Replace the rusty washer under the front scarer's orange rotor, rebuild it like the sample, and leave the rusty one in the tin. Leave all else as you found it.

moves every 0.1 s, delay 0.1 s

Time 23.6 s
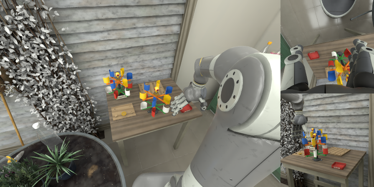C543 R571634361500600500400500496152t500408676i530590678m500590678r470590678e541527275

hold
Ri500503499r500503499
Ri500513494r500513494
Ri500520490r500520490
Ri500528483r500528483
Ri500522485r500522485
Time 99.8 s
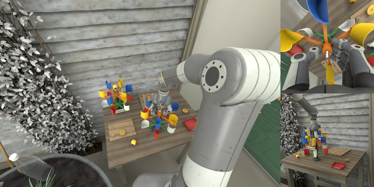C543 R533658374500600500408500539028t500473676i530522678m500525679r470522678e545532294

R500499500t500516494i500493498m500490497r500493498
R500492500
R499483500t500515495i500495498m500487496r500495498
R498476501m500486496
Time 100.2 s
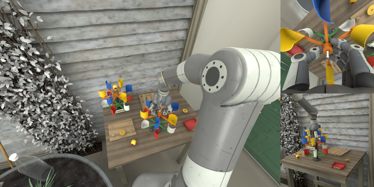C543 R533658374500600500408500539026t500476675i530518676m500525679r470518676e545532293

R499473501m500485496
R499472501i500499500r500499500
R498471501
R498472501m500483495
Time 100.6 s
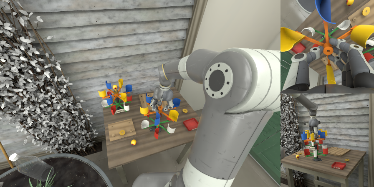C543 R533648374500600500408500539025t500477675i530514675m500526679r470514675e543530288

R500475502500500501500i500499500r500499500
R502482507t500512496m500481494
R505489515500500501500
R508495526500500501500
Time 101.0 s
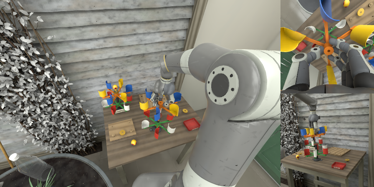C543 R533636376499600501408499539025t500479674i530513675m500527680r470513675e542529285

R512499536501499501500
R514503546501499502500
R516506553
R517511556501500501500
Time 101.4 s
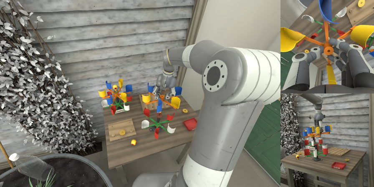C543 R538635391497600501408497538025t500479675i530513675m500527680r470513675e547533297

R517515556501500501500
R517519554501500501500
R517524553502500501500
R515531550502499501500
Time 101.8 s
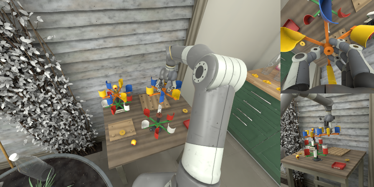C543 R546641416495600501408495538025t500479675i530513675m500527680r470513675e553548319

R514536546502499501500
R512542540502500501500
R510548533502500501500
R507552522502500501500i500499500m500480493r500499500
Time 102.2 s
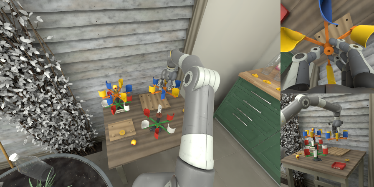C543 R552657436493600501408493538025t500479675i530513675m500527680r470513675e555569338

R504553513502500501500
R501547506
R500538502
R500527500
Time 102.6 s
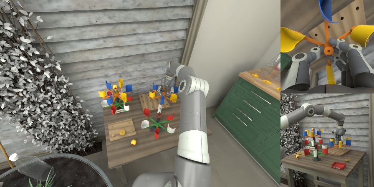C543 R554680443492600502408492538025t500479675i530512675m500527679r470512675e557584346

R500518499
R500508499
hold
R500499500
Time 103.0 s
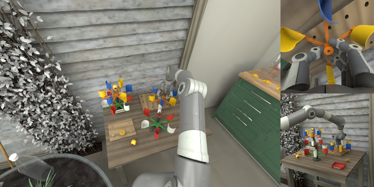C543 R554690443492600503408491538025t500479675i530512675m500527679r470512675e558588348

hold
R500500500
R500503500
R500507500
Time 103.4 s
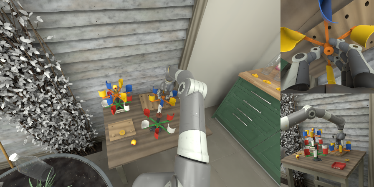C543 R554690443492600503408491538025t500479675i530512675m500527679r470512675e558588348

R500512501
R500515501
R500512500
R500508499t500511497m500479493
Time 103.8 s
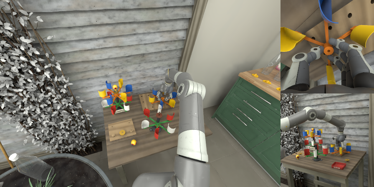C543 R554695443492600503408491538025t500479675i530512675m500527679r470512675e558591349

hold
hold
hold
R500500500500499499500t500509497i500499500m500484495r500499500
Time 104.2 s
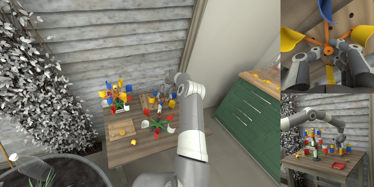C543 R554697443492600503408491538025t500478675i530512675m500527679r470512675e558592349

Rt500503499m500494499
R500500500499499499500t500499500i500501500m500501500r500501500
R500499500499500498500t500498500i500503500m500502500r500503500
R499494500t500497500i500505500m500503499r500505500
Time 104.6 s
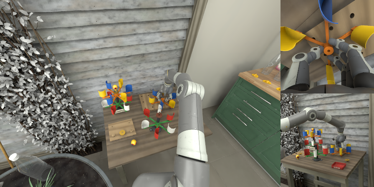C543 R554697443494600502407493537028t500477675i530512675m500529680r470512675e557592349

R499485500500501498500t500496499i500505500m500503499r500505500
R500474500499501498500t500488500i500515502m500507499r500515502
R500467500499500498500t500490500i500515502m500503499r500515502
R500465500i500513502r500513502
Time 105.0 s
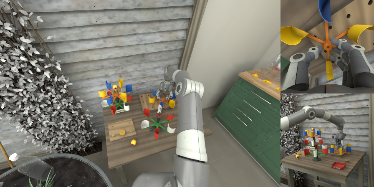C543 R554688443497600502407496538040t500470675i530522676m500534679r470522676e555589349

R500467500499500498500m500499500
R499475500i500503501m500499500r500503501
R498484500499500499500i500502501r500502501
R500492499499500499500
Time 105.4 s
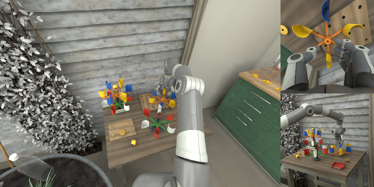C543 R554676443499600501407499538045t500465675i530532678m500533678r470532678e553583347

hold
hold
hold
Rt500497502i500505501m500502501r500505501
Rt500483506i500521503m500516504r500521503
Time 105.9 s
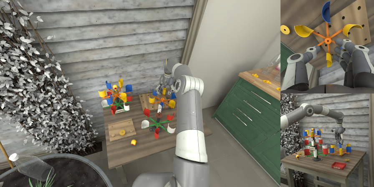C543 R554674443500600500407500537045t500465675i530533678m500533678r470533678e552583347

Rt500462506i500552501m500537504r500552501
Rt500451500i500580482m500548500r500580482
Rt500460496i500567477m500541495r500567477
Rt500477495m500524495
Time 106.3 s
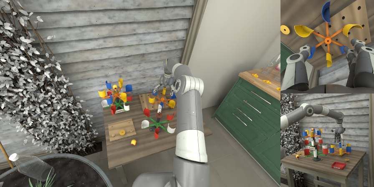C543 R554674443500600500407500538125t500427681i530598675m500575682r470598675e552583347

Rt500485495i500516488r500516488
hold
Rt500495498
R499497497t500507499m500491500
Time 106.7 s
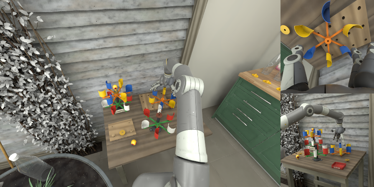C543 R554674443500600500407500538152t500408676i530623658m500591678r470623658e552583347

R498492491t500512500m500488500r500501499
R495486482t500511499m500489499e505474486
R492481475t500509499m500490499
R490476467t500508500m500489500
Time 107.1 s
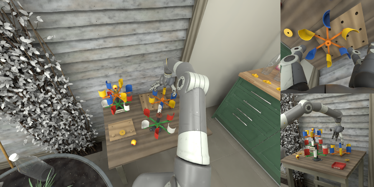C543 R553670437500600500407500538135t500419676i530624657m500578678r470624657e553576343

R487471460t500507500m500488500
R486469455t500507500m500488500
R486469452t500507500m500488500
R485471451t500507500m500488500
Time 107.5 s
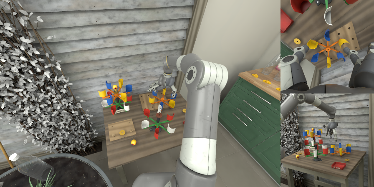C543 R547658419500600501407499537112t500428676i530624657m500563678r470625657e553556329

R484472450t500508500m500488500
R484473449t500509500m500488500
R484474449t500509500m500488500
R485478451t500509500m500488500
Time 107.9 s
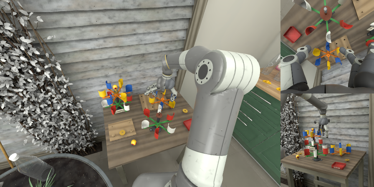C543 R540646397500600502407499537089t500436676i530624657m500549678r470625657e549539308

R486483455t500509500m500495500
R488490462t500510500m500495500
R490498470t500510500m500496500
R493506481t500511500
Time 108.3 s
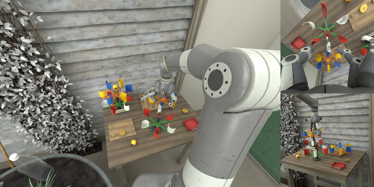C543 R534639378500600502407499537071t500446676i530624657m500541678r470625657e543530289

R497514491t500512500
R499523498t500503499m500493499r500499501
R500532500t500512498i500495504m500479495r500496504
R500537500t500502499i500501500m500498499r500500501
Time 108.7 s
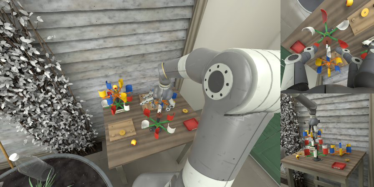C543 R533647374500600500407500537055t500456676i530624657m500535678r470624657e542530287

R500537500t500503500m500507501r500501499
R500530500
R500522500r500502498
R500513500r500503497
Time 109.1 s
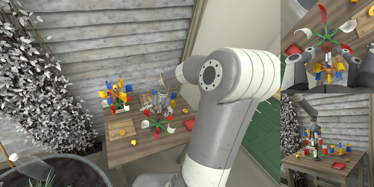C543 R533662374500600500407500538053t500460675i530625657m500536678r470621660e545533296

hold
Rr500504496
hold
hold
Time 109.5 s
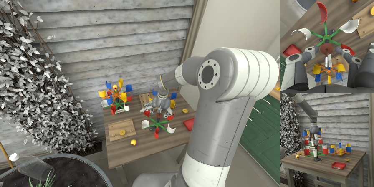C543 R533664374500600500407500538054t500460676i530625657m500537678r470621660e545534298

R501501500t500508500m500492500r500504497
Rt500511500m500488500
R500501500t500504500m500497500
Rt500504500i500498502m500495499r500499500
Rt500507498i500493506m500489497r500494505
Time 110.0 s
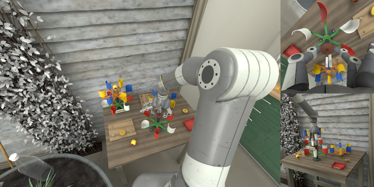C543 R533665374500600500407500538040t500467676i530625657m500530678r470624657e545534298

Rt500511497m500483495r500493506
Ri500492506r500492506
R501498500t500512497i500492506m500483495r500492506
R501491500i500492506r500492506
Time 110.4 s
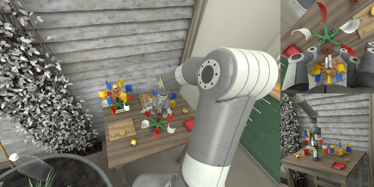C543 R533665374500600500407500537037t500468675i530618663m500528677r470617663e545534298

R500483500i500492505r500492505
R500476500i500492505r500492505
R500473500i500492505r500492505
R500471500i500492505r500492505
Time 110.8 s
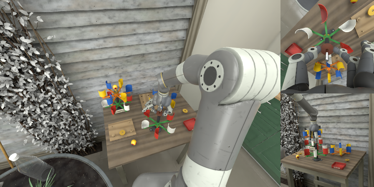C543 R533660374500600500407500537037t500469675i530609669m500528677r470608669e544532294

R500471500i500492504r500492504
R500471500
R502472500
R509478501499499500500i500496501r500497501
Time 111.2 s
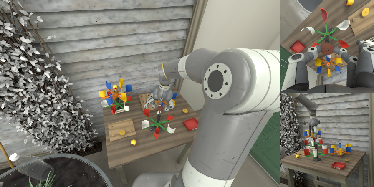C543 R533645374500600501407499537036t500469675i530598675m500528677r470598675e542530287

R519486502
R532494503500499500500
R544499504500498500500
R554505504
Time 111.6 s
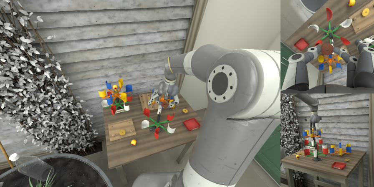C543 R541638375500600500407500536036t500469675i530594676m500528677r470595676e543529284

R559512505500499500500
R561518505500498499500
R560522504
R557527504500499500500
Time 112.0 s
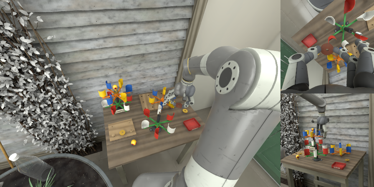C543 R567643377500600500406500533036t500469675i530594676m500528677r470595676e550531289

R555532505500498500500e530515520
R551538504e532517521
R545544503501499499500
R536549503501498499500
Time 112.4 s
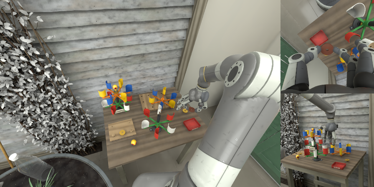C543 R591657379499600499405499531036t500469675i530594676m500528677r470595676e563538299

R528552503
R517549502
R508542501501499499500
R502530500
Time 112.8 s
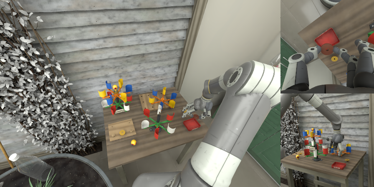C543 R604680380499600499405499530036t500469675i530594676m500528677r470595676e575548309

R499520500
R498510500
R499502500
hold
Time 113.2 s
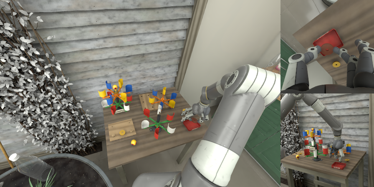C543 R605690380500600500404500529036t500469675i530594676m500528677r470595676e578553313

hold
R500506502
R500514505500499500500
R500523505
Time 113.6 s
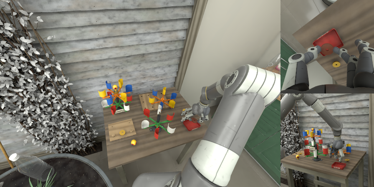C543 R605691380500600500404500529036t500469675i530594676m500528677r470595676e578553314

R500528503
R500524501
R500516501
R500508500
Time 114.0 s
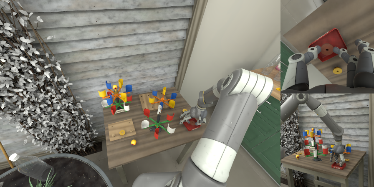C543 R605702381500600500404500528036t500469675i530594676m500528677r470595676e581560319

hold
hold
hold
R500500500500499500500t500508498m500487497
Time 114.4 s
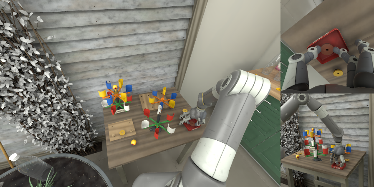C543 R605704382500600500404500528036t500469675i530594676m500528677r470595676e581561320

Rt500503499m500496499
Rt500499500m500501500
R500499500t500498500m500502500
R500494500t500497500m500503500
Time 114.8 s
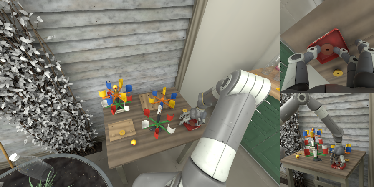C543 R605704382500600500404500527039t500467675i530594676m500530678r470595676e582561320

R500487500t500497500
R499479500i500510495m500502500r500510495
R499473500500501500500i500516491m500502500r500519489
R500466500t500499500i500521488r500520488
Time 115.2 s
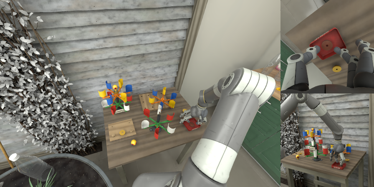C543 R605697382500600500404500527045t500465675i530599674m500533678r470600674e580558318

R500462500i500516490r500518488
R500465500i500511493m500501500r500511492
R501472500t500499500i500509493r500508494
R501480500i500507494
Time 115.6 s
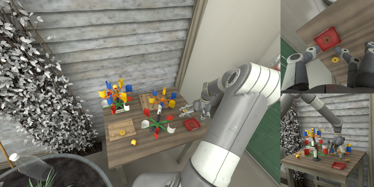C543 R605681382500600500404500528046t500464675i530619662m500534678r470621660e576550311

R500487500r500503498
R499494500
hold
hold
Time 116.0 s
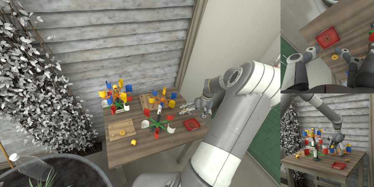C543 R605676382500600500404500528047t500464675i530624657m500534678r470623658e575548309

R500500500r500502498
hold
Rt500492504i500496504m500508503r500498502
Rt500473506i500485512m500525505r500489508
Rt500456503i500474517m500544502r500477515
Rt500453498i500472517m500544498r500478514
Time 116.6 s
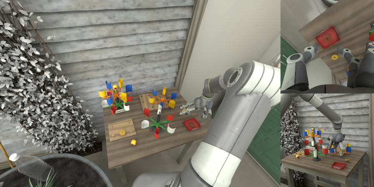C543 R605676382500600500404500528078t500449680i530616664m500550682r470615665e575548309

Rt500467495i500480511m500528496r500487507
Rt500482495i500489505m500516496
Rt500492497
hold
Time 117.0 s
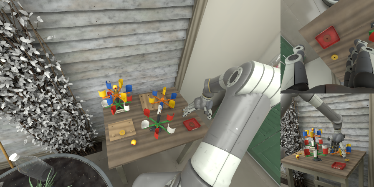C543 R605676382500600500404500528152t500410677i530591678m500588679r470591680e575548309

R499498500t500502499i500496500m500497500r500496498
R493492499t500511500i500488500m500489500r500488498
R484484497500502500500i500488500m500489500
R475475496500503500500t500509499i500489499m500490499
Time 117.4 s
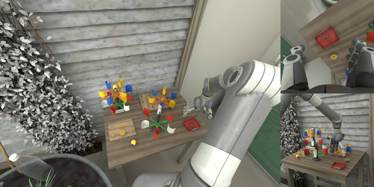C543 R603674381500600500404500529143t500415677i530582679m500582679r470580680e573547308

R467469495500504500500t500507499i500489500m500490500r500492499
R459466494500505500500t500507499i500489499m500489499r500490499
R453464493499506500500t500507500i500488500m500489500r500489500
R448465492499507501500t500507500i500488500m500489500r500489500
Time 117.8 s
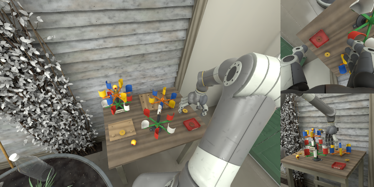C543 R587660379500600501406500535121t500424676i530568678m500569678r470570678e563538300

R445468492500508501500t500508499i500487500m500488500r500488500
R444471491500508500500t500508499i500488500m500488500r500488500
R443474491499508500500t500509500i500488500m500488500r500488500
R442477491499508501500t500510500i500488500m500488500r500488500
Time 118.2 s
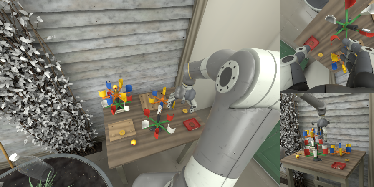C543 R562646375501600501411500546099t500433676i530553678m500555678r470556678e550531289

R441480492499508501500t500510500i500488500m500488500r500488500
R440484491499509501500t500511500i500490500m500488500r500488500
R439487491500510501500t500511500i500495500m500495500r500495500
R438490491500510501500t500510500i500497500m500495500r500495500
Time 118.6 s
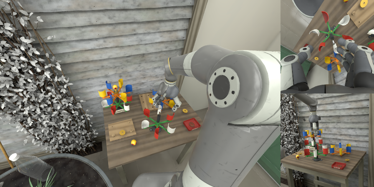C543 R536638371500600500419500558074t500444676i530540678m500541678r470542678e541528282

R438494491499509501500t500512500i500498500r500496500
R438500491499510501500t500512500
R438505491500511501500t500507499i500495499m500495499r500495499
R439510491500511500500t500502500i500499500m500499500r500499500
